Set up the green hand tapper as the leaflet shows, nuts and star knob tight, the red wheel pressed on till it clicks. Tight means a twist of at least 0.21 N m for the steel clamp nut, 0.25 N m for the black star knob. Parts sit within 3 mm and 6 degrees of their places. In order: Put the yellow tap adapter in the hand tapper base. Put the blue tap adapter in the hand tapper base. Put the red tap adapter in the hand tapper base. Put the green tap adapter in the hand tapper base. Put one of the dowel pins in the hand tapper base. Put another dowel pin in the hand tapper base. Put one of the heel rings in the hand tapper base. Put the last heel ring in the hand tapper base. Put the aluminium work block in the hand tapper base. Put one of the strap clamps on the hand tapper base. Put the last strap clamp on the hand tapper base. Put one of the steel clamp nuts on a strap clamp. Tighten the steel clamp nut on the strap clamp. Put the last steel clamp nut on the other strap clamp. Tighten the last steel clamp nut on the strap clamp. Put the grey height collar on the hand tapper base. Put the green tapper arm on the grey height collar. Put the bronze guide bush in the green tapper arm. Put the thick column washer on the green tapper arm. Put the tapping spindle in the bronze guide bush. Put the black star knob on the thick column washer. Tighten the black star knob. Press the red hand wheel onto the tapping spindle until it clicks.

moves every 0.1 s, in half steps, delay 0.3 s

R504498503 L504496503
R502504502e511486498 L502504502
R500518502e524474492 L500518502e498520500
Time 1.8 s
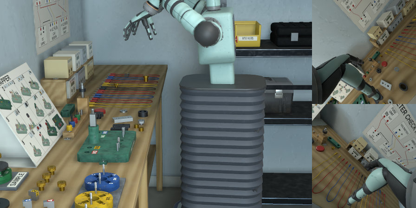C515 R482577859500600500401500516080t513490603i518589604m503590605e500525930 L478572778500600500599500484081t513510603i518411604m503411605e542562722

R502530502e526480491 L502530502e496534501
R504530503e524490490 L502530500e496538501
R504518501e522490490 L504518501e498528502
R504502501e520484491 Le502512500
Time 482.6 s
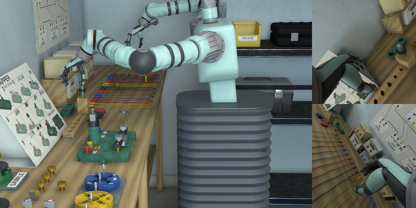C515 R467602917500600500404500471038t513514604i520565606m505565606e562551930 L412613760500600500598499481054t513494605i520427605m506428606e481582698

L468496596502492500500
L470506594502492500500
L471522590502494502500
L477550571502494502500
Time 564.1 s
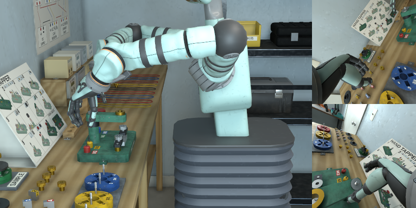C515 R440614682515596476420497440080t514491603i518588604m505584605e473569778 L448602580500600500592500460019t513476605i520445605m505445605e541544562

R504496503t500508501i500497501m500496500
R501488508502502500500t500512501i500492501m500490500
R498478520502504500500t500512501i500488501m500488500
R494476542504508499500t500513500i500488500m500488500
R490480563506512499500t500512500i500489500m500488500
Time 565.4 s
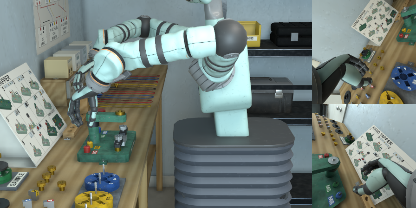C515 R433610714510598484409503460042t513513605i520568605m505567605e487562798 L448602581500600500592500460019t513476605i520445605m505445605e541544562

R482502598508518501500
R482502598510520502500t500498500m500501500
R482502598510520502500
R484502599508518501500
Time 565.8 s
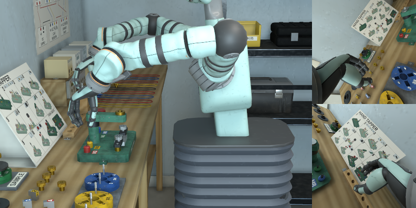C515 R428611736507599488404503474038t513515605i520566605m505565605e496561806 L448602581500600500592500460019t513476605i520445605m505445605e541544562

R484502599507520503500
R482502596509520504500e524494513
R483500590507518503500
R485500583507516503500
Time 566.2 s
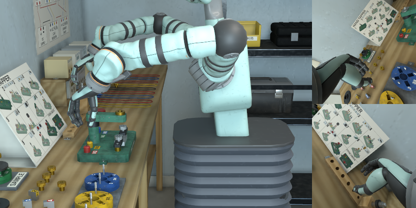C515 R423612758504600493401503488040t513513605i520566605m505566605e503561811 L448602581500600500592500460019t513476605i520445605m505445605e541544562

R489502569506514503500
R492500551504510503500
R495498536504506503500
R498496522
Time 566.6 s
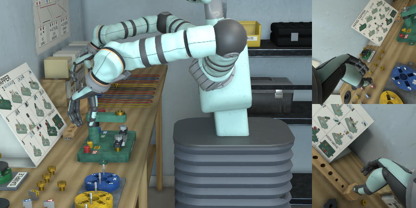C515 R418613778501600498400501502040t513513605i520566605m505566605e507561813 L448602581500600500592500460019t513476605i520445605m505445605e540544562

R500496510
hold
hold
hold
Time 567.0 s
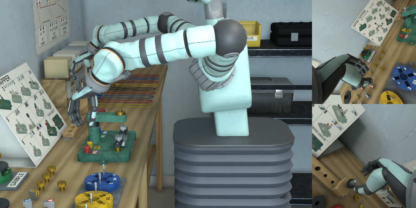C515 R417613785500600500400500506040t513513605i520566605m505566605e508561813 L448602581500600500592500460019t513476605i520445605m505445605e540544562

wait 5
R502498498
hold
hold
hold
R504508501
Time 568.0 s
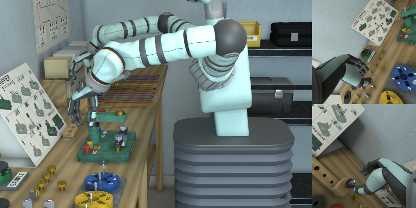C515 R416613785500600500400500506040t513513605i520566605m505566605e508561813 L448602581500600500592500460019t513476605i520445605m505445605e540544562

R504522499
R504534499
R504540499
R504534501
R502526500
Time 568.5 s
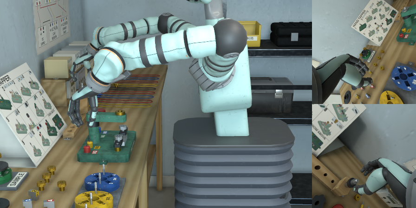C515 R417617785500600500400500506040t513513605i520566605m505566605e508563814 L448602581500600500592500460019t513476605i520445605m505445605e540544562

R502518498
R502512500
R502504500
hold
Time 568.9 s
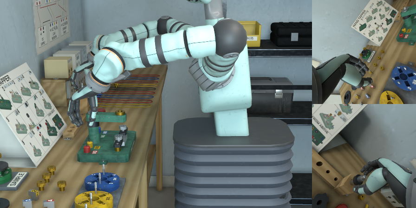C515 R417625785500600500400500506040t513513605i520566605m505566605e507566814 L448602581500600500592500460019t513476605i520445605m505445605e540544562

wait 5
R502498502
hold
hold
hold
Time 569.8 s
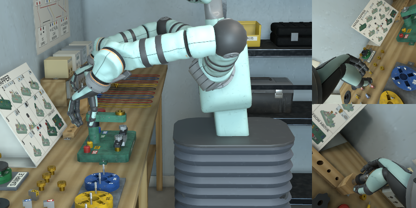C515 R417626785500600500400500506040t513513605i520566605m505566605e507566814 L448602581500600500592500460019t513476605i520445605m505445605e540544562

Rt500505500i500495500m500495500
hold
Rt500505500i500495500m500495500
Rt500505500i500494500m500495500
Rt500504500i500494500m500495500
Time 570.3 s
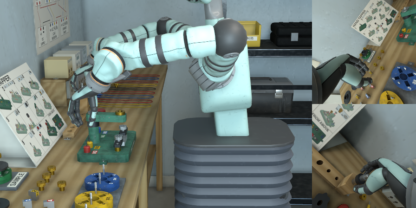C515 R417626785500600500400500506034t513516605i520562605m505562605e507566814 L448602581500600500592500460019t513476605i520445605m505445605e540544562

Rt500504500i500494500m500495500
Rt500505500i500494500m500495500
Rt500500499i500499500m500495500
Rt500504499i499497499m500498499
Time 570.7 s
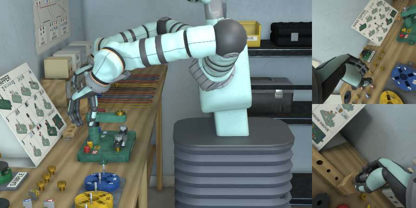C515 R417626785500600500400500506024t513520605i520557606m505557605e507566814 L448602581500600500592500460019t513476605i520445605m505445605e540544562

Rt501512497i499494498m500496498
Rt502520495i499491497m500494497
R504496501t501516496i499493498m500495498
hold
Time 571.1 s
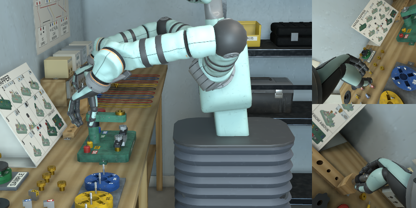C515 R417626785500600500400500506023t513520605i520555605m505555605e507566814 L448602581500600500592500460019t513476605i520445605m505445605e540544562

Ri499492498
R502496500m500494498
hold
hold
R502486500
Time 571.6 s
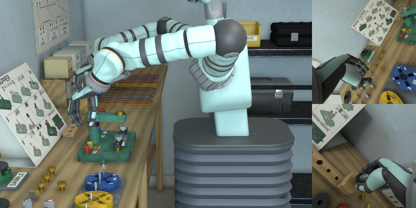C515 R417626785500600500400500506021t512521604i520555606m505555605e507566814 L448602581500600500592500460019t513476605i520445605m505445605e541544562

R502474500
R502460500
R502448498
R505430497500500498500t502516496i498491497m499493497
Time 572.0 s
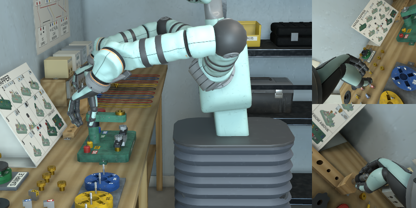C515 R417625785500600500400500506021t512521604i521555606m506555605e507565814 L448602581500600500592500460019t513476605i520445605m505445605e541544562

R506416491500496498500t503518495i498490497m499492497
R520426459500488500500t503519494i498489496m499491496
R534446425500480500500i498489497e503472494
R540460408500478500500m500492497
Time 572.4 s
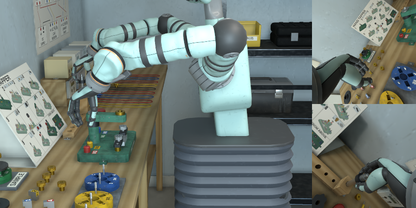C515 R417612784500600500400500505021t512521604i521555606m505555605e508560814 L448602581500600500592500460019t513476605i520445605m505445605e541544562

R543470402498478500500t502519494
R545478401498476500500
R545480401498476500500
R543480400498476500500
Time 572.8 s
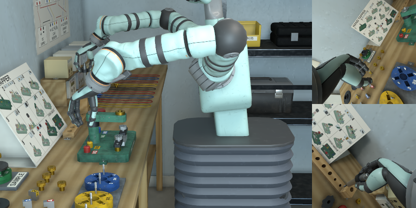C515 R424601768500600501400500491020t513522604i520556606m505554605e509556813 L449602581500600500592500460019t513476605i520445605m505445605e541544562

R543478400500476498500
R545480401498476498500
R545480401498476500500
R545478401498478500500
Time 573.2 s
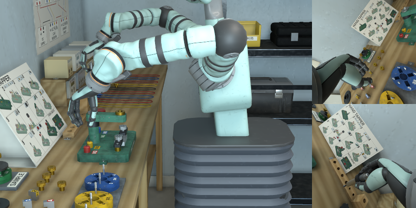C515 R434598746500600500404500473020t513522604i520556606m505554605e504553809 L448602581500600500592500460019t513476605i520445605m505445605e540544562

R545478403498478500500
R545478403500476500500e454478451
R545480403500476500500e455476447
R543480402498476500500e456480443
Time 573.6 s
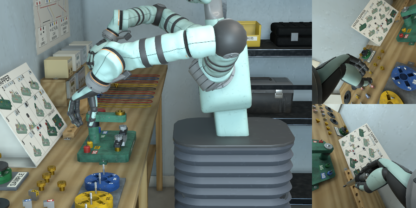C515 R444594724500600500410500457020t513522604i520556606m505554605e495550801 L448602581500600500592500460019t513476605i520445605m505445605e540544562

R542480404498476500500
R542482406498478500500
R541486412498480500500
R536496427498482500500t500518494i498488496
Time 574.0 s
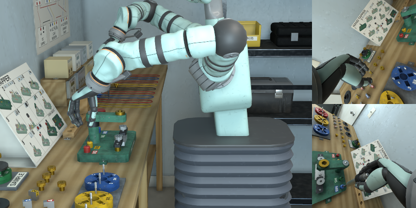C515 R454590702500600501420500441020t513522604i520556606m505554605e485545787 L448602580500600500592500460019t513476605i520445605m505445605e540544562

R529504444498486500500
R518510467498492500500
R508512487498496502500
R504506499
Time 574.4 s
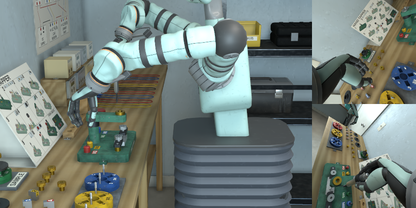C515 R462589684500600501429501429020t513522604i520555606m505554605e479542774 L448602580500600500592500460019t513476605i520445605m505445605e541544562

hold
hold
hold
hold
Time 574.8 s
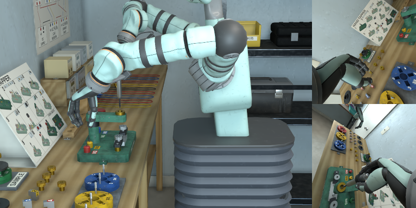C515 R464591680500600500431500427020t512522604i520555606m505554605e478544772 L448602581500600500592500460019t513476605i520445605m505445605e541544562

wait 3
Rt503519494
hold
R504496503
hold
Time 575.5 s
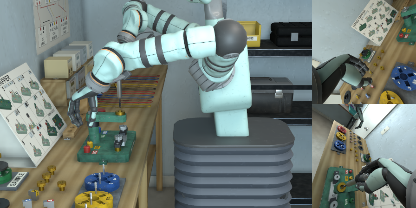C515 R464591680500600500431500427020t512522604i520555606m505554605e478544772 L448602581500600500592500460019t513476605i520445605m505445605e541544562

hold
R501508504
R503520505498500502500
R504524503
R504524503
